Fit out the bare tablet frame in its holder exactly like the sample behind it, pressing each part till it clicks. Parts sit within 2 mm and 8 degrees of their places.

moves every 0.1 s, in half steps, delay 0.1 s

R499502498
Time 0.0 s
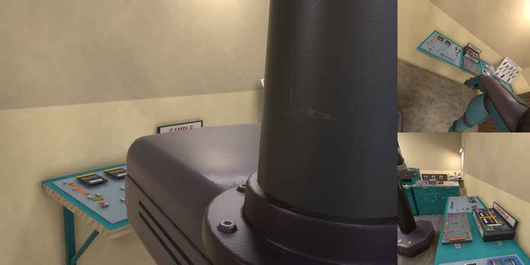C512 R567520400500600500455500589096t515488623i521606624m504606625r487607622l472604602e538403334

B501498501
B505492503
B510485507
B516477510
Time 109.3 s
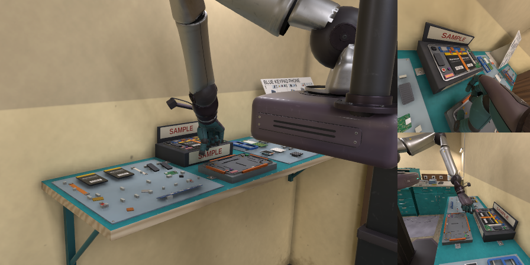C512 R503576524500600499536501593029t516517607i517577608m506543574r490541566l478539560e486460438

R392510436502574500500
R405514442502568499500
R426520451500558498500
R447526464500544498500
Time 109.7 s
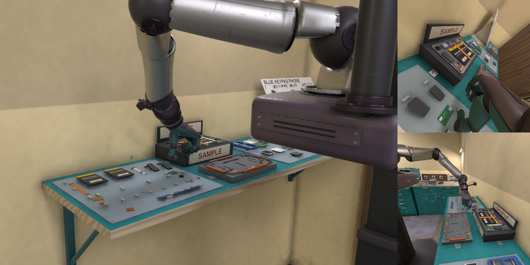C512 R486579514500600500570500572028t516517607i517577608m506543574r490541566l478539560e481481417

R468526478500528500500
R486518488
R497508495
hold
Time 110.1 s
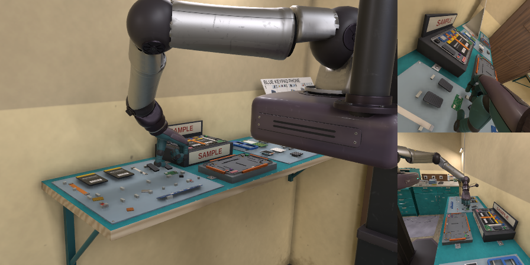C512 R481582511500600501578499563028t516517607i517577608m506543574r490541566l478539560e480486417

hold
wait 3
R505498503
hold
hold
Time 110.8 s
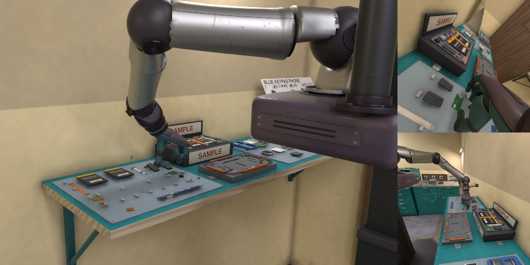C512 R482582511500600500578499563028t516517607i517577608m506543574r490541566l478539560e480486417

hold
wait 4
R502512499500502500500
R502526499498502501500
R504532499
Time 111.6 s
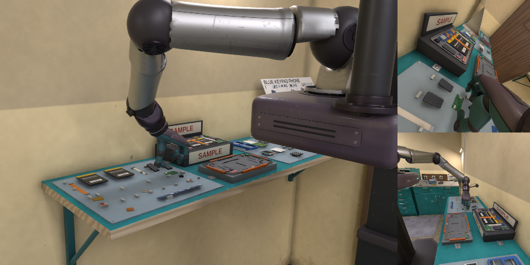C512 R482584511500600500578500562028t516517607i517577608m506543574r490541566l478539560e480487418

R504528501
R502522500
R502516500
hold
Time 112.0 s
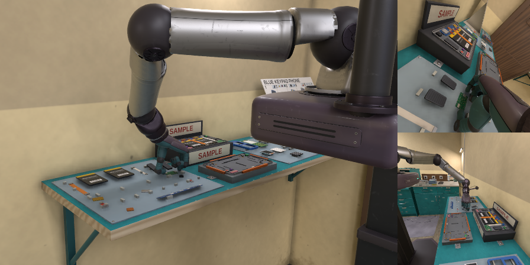C512 R482588511500600499578500562028t516517607i517577608m506543574r490541566l478539560e480489419

R502504500
hold
hold
R502502499500500500500t501505500i500495501
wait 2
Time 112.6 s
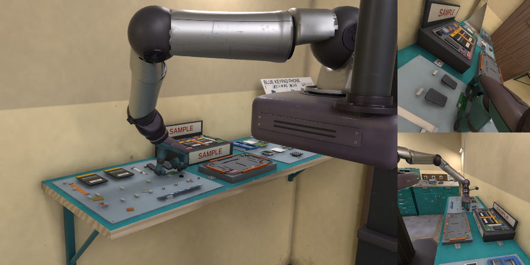C512 R482588511500600500578500562025t516519607i516574607m506543574r490541566l478539560e480490419

Rt500503500i500495501
hold
Rt499497500i500500501
Rt499500499i500498499m500500499r500500499l501500499
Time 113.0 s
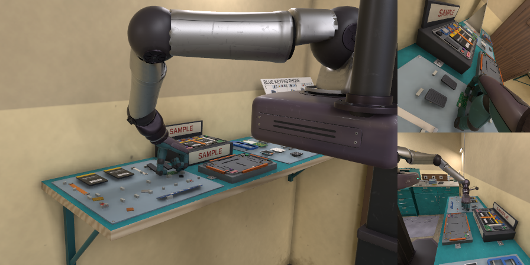C512 R482588511500600500578500562020t517522607i517570608m506543574r490541566l478539560e480490419

Rt500502499i500497499m500500497r500500497l501500497
Rt501504499i501495499
R502496499m500500497r500500497
R502492499m500500497r500500497l500500498
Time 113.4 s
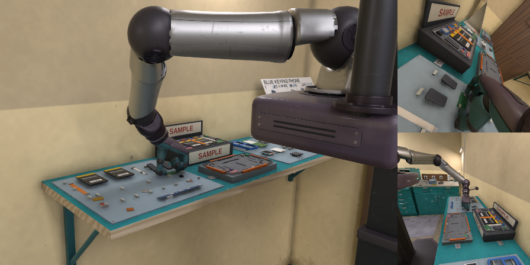C512 R482589511500600500578500562020t516521607i517570607m506543571r490540563l479539557e480490419

R502484499t500503499m500500497l500500498
R502478500m500500497r500500497l500500498
R502472500m500500497l501501498
R502472500
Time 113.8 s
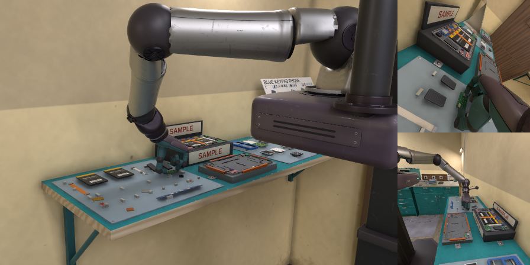C512 R482586511500600500578500562020t517522607i517570608m506544568r490540560l479539555e480487419

Rm500501497r500501498l500501498
R502488500
hold
Rr499501499l500501499
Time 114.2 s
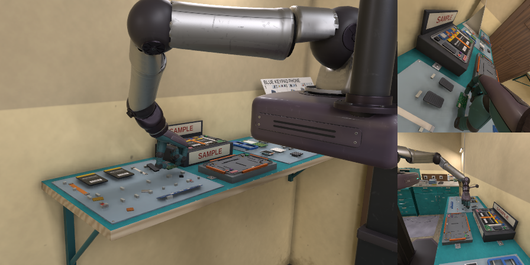C512 R482583511500600500578500562021t517522607i517570608m506545565r490541558l479541553e480486418

hold
hold
R517494504
R537488509
R568486517e501484506
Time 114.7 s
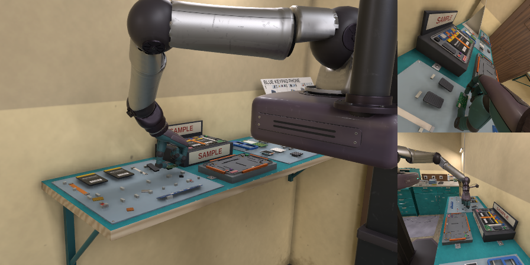C512 R482583511500600500578500562021t517522607i517570608m506545564r490542557l478541552e480485418

R595486523
R620488530500498500500
R637490536
R647494538500498500500
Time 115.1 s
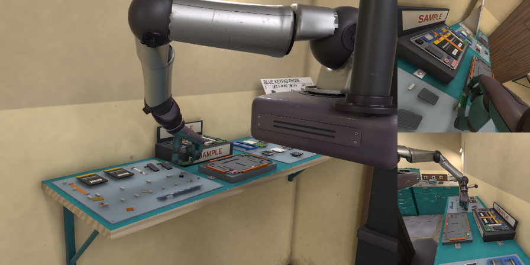C512 R499581516500600499578500563021t517522607i517570608m506545564r490542557l478541552e480480424

R650494537502498500500
R650494537502498500500
R650494537
R650496537500496500500
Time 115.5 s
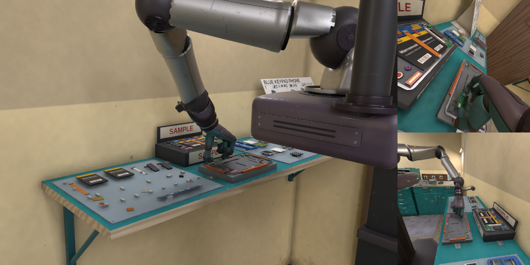C512 R524580522500600500577500564021t517522607i517570608m506545564r490542557l478541552e483472440

R648498536
R636500534
R618502529
R589506522
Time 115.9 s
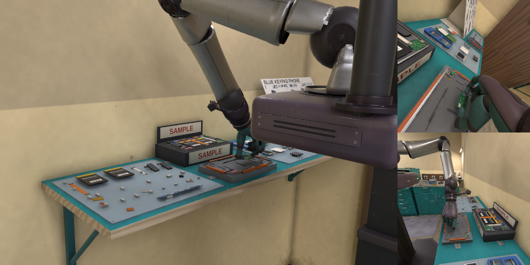C512 R547580529500600499576501565021t517522607i517570608m506545564r490542557l478541552e494463463

R560510515
R531508508502498499500
hold
hold
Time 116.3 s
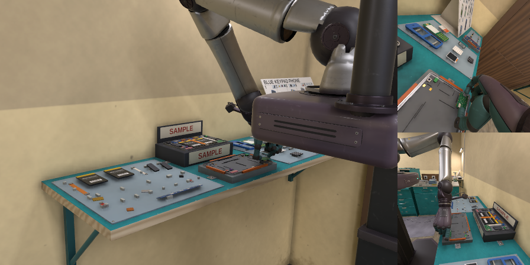C512 R557581531500600500576500565021t517522607i517570608m506545564r490542557l478541552e499461472

R502500499500500500500
hold
hold
hold
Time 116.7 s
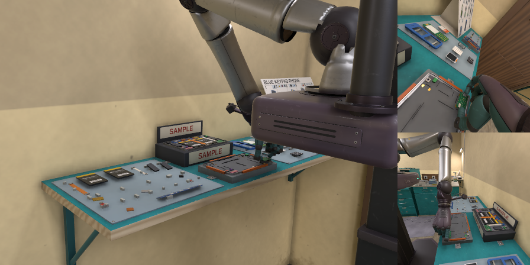C512 R557581531500600500576500565021t517522607i517570608m506545564r490542557l478541552e499461472

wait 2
R502502499
R500506498500502502500
R500508498
R500508498
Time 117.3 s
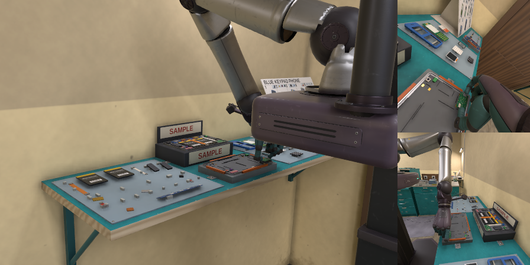C512 R557582531500600500576500565021t517522607i517570608m506545564r490542557l478541552e499462472

R502506499500500500500
hold
hold
hold
hold
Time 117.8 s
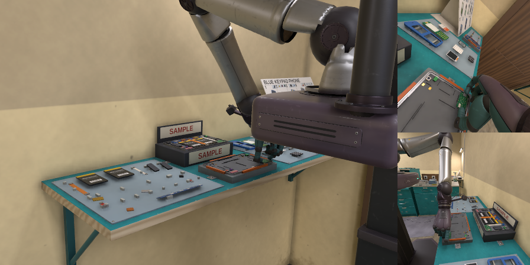C512 R557583531500600500576500565021t517522607i517570608m506545564r490542557l478541552e499462472

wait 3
Rt499501499i500498499
Rt500500499i500499500
Rt500498500i500502500
Rt499496500i499504500
Rt500496500i500504500
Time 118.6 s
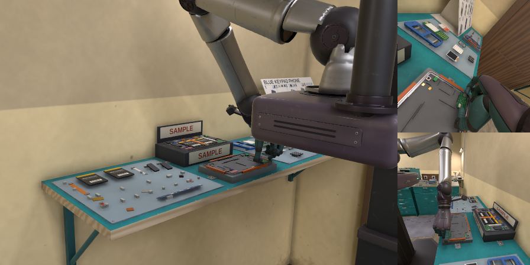C512 R557583531500600500576500565023t516520607i517571607m506545564r490542557l478541552e499462472

Rt500498500
Ri500502500
Rm500499504r500499502l500499502
Rt500501500m500500506r500499504l501497503
Rm500499507l501498504
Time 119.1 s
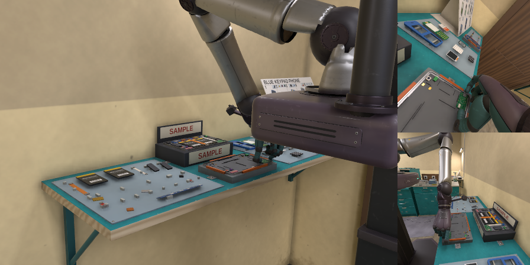C512 R557583531500600500576500565027t516518607i517574607m506544565r490542557l478541552e499462472

R500496498m500500506l501498503
R500490498r500500502l500500502
R500482498r500500502l500500502
R502476499m500500501
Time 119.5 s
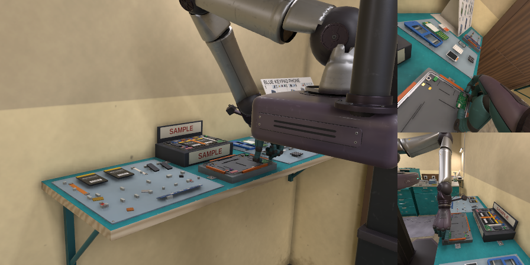C512 R557582531500600500576500565026t516519607i517574607m506544573r490541562l478539557e499461472

R502476499r500500502l501500502
Rr500500502
Rr500500502l501500502
Rr500500502l500500501
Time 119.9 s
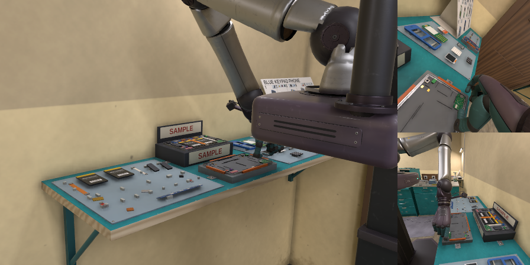C512 R557579531500600500576500565026t516519607i517574607m506544574r490541564l479539559e499459471

hold
hold
R502496500500496500500t501512500i501489501
R502494500500490500500
R502494500500478500500i501488500
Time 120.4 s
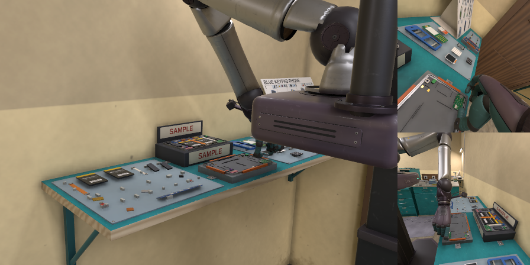C512 R557578531500600500575500567014t517527607i517567608m506544574r490541566l478539560e500458471

R502498500500470500500t500506499
R502500500500460500500i500496500
R504502501500456500500t500504500i500498500
R501502502502452500500t500500498i501492497m500500499r500500499l500500499
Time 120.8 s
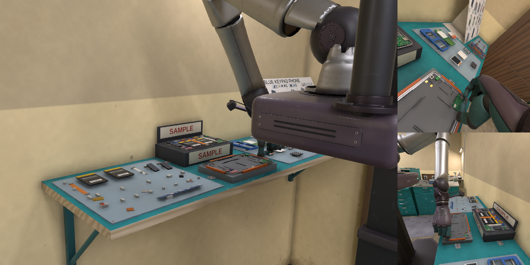C512 R557578531500600499559500581004t517533606i518561608m506544574r490541566l478539560e510451478

R501504502501452502500t500498500i500499500m500500501r500499500l501500500
R500504502501450502500t501504497i501494497m500500499r500500499
R500504500500452502500t502515493i502489493m500500497r500500498l501501498
R500504500500452500500t500501501i499503501m499500500r500500501l500501500
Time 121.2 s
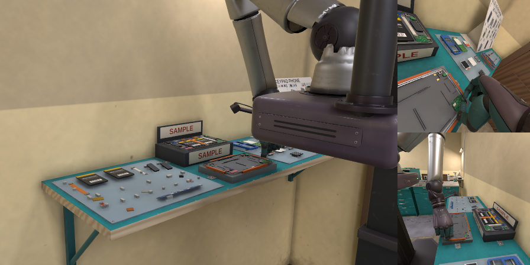C512 R557579532500600500534500594000t518538604i520553605m507544573r490540565l479539559e524446487

R500506500500452500500l500500501
R502508500502456500500i497508504m500500502
R502508500501462502500
R500508498500470502500i500501500
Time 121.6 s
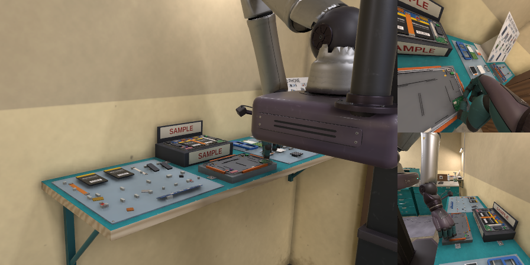C512 R557581532500600500508500600002t517534606i519559608m506543574r490540566l479539560e534445493

R500508498500480502500
R500506498
hold
hold
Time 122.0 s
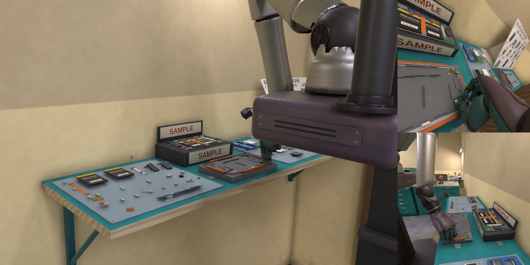C512 R557582532500600500499500600003t517534607i519560608m506544574r490540566l479539560e538446495

hold
R502502499
R502504499500500498500
R502506499
R500508498
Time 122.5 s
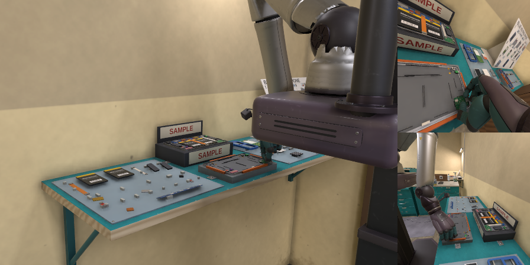C512 R557582532500600500499500600003t517534607i519560608m506544574r490540566l479539560e538447495

R500512498
R500520498
R500526498
R500534498t500500501
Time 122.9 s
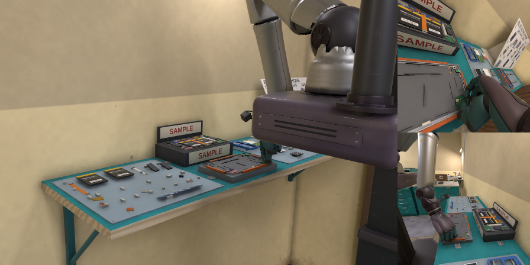C512 R557584532500600501499499600002t517534605i519560606m506544574r490540566l479539560e537449496

R500534498t501503500i500498500r500500499l500500499
R501530496t502509497i501493498m500500497r500500497l500500498
R501516496t502516493i502487494l501500497
R501502496494498501500t503519491i503484492m500500497r500500497
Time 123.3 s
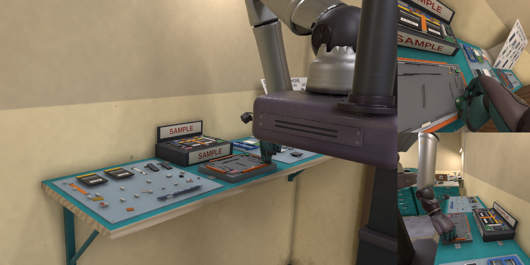C512 R557585532500600502499498600000t517541602i520553603m506544572r490540564l479539558e536450496

R501494496496490499500t503510496i502491497m500500497r500500497l501501497
R503490497498482500500t502505498i501495499m500500497r500500497
R503472497500484500500t501492504i499507504m500499503r500500502l500500502
R502458499i499507503m500500505r500501504l500499503
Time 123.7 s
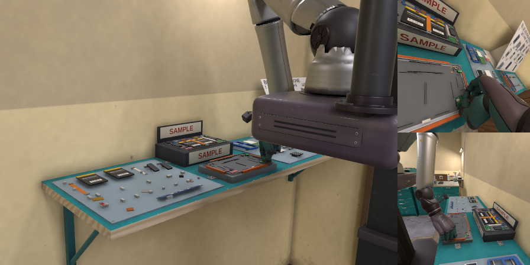C512 R557583532500600500492500600000t518541604i520553605m507543569r490540562l479540556e540447496

R500460498t500493503
Rr500500502l500500502
hold
hold
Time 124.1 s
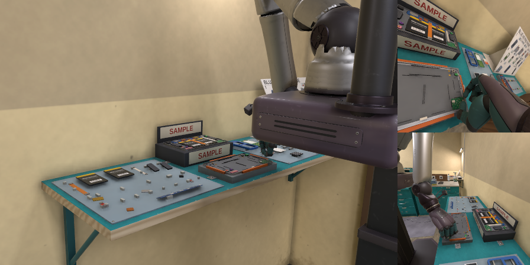C512 R557578532500600500490500600002t518535607i518560607m507544574r490540566l479539559e541443494

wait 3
R500498498
hold
hold
R484480498500496500500t499488500i498511500
R464462495500492498500t498481501i497519500
R430456491503484495500t497483501
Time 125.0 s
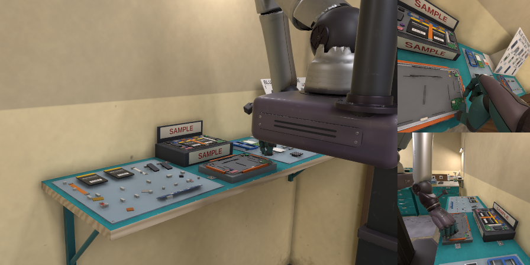C512 R555575532500600501489499599017t517525607i517569608m507544574r490540566l479539560e541440491

R400466488506478493500t499490500
R372478485508472494500
R353488484508468492500
R346496483508466492500
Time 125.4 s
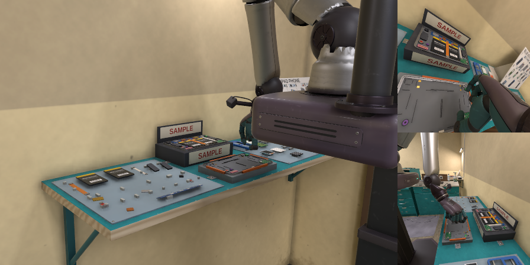C512 R536571530504600505474497596031t516515607i516579608m507544574r490540566l479539560e528436482

R344500482510466492500
R344504480510466492500
R344506482512464495500
R344510482512464495500e416534430
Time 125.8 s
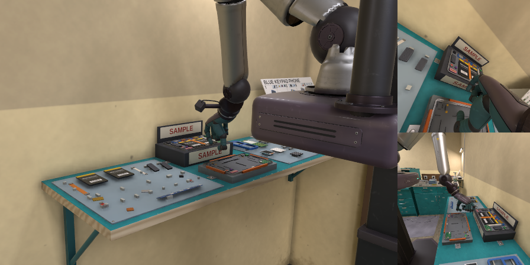C512 R509571528507599512455493589031t516515607i516579608m507544574r490540566l479539560e512439470

R346516481512466495500
R358520482511468497500
R378528484509472496500
R410540488507480498500
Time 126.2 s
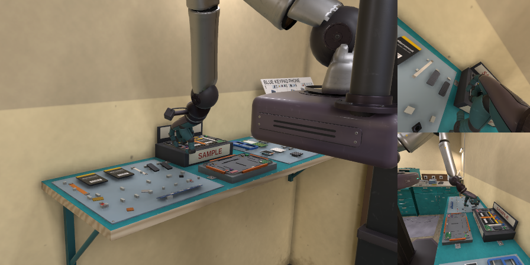C512 R486574525508598519440490579031t516515607i516579608m507544574r490540566l479539560e502444461

R442548494504486499500
R470536497
hold
hold
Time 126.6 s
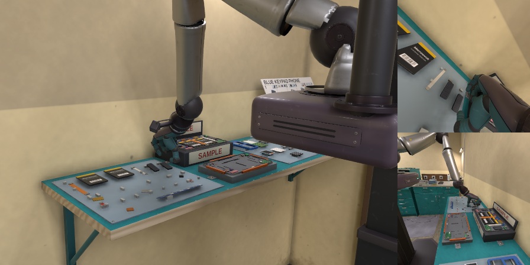C512 R476581524507597522434488574031t516515607i516579608m507544574r490540566l479539560e495453458

R502500499
hold
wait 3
R503498503
hold
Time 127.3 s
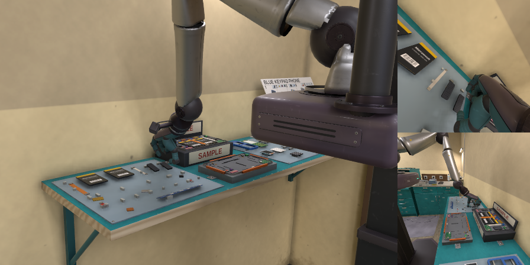C512 R476581524507597522433488574031t516515607i516579608m507544574r490540566l479539560e495454458

hold
R504498501
hold
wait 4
R504512501502502500500
